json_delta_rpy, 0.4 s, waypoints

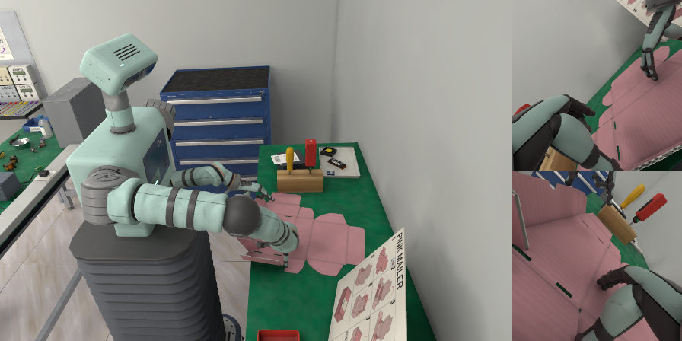R 451 10 843, 2 2 -100, 28 96 3, 81, tips 13 -9 103, 18 89 104, 3 90 105. L 344 201 910, 34 2 -94, -94 -6 -35, 62, tips 13 11 103, 13 -88 104, 5 -39 73. Base. Camera 444 -852 1745, -9 83 -55, 100 6 -6

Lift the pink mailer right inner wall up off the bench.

{"right": {"position": {"x": -0.9, "y": -0.3, "z": -11.0}, "rotation": {"roll": -1.6, "pitch": 1.4, "yaw": -0.6}, "thumb": {"thumb_x": 3.0, "thumb_y": 3.3, "thumb_z": 0.9}, "index": {"index_x": -0.4, "index_y": 0.2, "index_z": -0.1}, "middle": {"middle_x": -0.6, "middle_y": -1.1, "middle_z": 1.7}}, "left": {"position": {"x": 1.2, "y": 0.3, "z": -0.5}, "rotation": {"roll": 0.4, "pitch": 0.2, "yaw": 0.0}, "grip": 0.75, "thumb": {"thumb_x": 0.3, "thumb_y": 0.5, "thumb_z": -0.5}, "index": {"index_x": 0.3, "index_y": -0.6, "index_z": 0.2}, "middle": {"middle_x": 0.4, "middle_y": 1.6, "middle_z": -9.1}}, "base": {"forward": -0.1, "left": 0.1, "turn_left": 0.0}}
